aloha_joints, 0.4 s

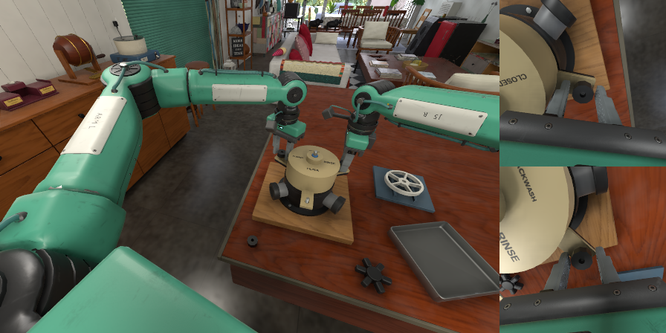R joints 106 11 -108 73 -70 80 143, 671 -9 159, 0 1 -100, 100 8 0, 38. L joints 104 36 -102 92 101 -86 -142, 633 181 160, 0 -1 -100, 29 96 -1, 38. Torso joints 566. Base. Camera 131 40 556, 66 34 -67, 46 -89 0
[1.807, 0.631, -1.775, 1.607, 1.758, -1.495, -2.486, 0.34, 1.850, 0.201, -1.886, 1.269, -1.223, 1.404, 2.490, 0.35, 0.566, 0.000, 0.000, 0.000]

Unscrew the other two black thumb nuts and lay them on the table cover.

[1.806, 0.630, -1.774, 1.605, 1.757, -1.495, -2.487, 0.34, 1.850, 0.199, -1.886, 1.270, -1.224, 1.406, 2.492, 0.35, 0.566, 0.000, 0.000, 0.000]
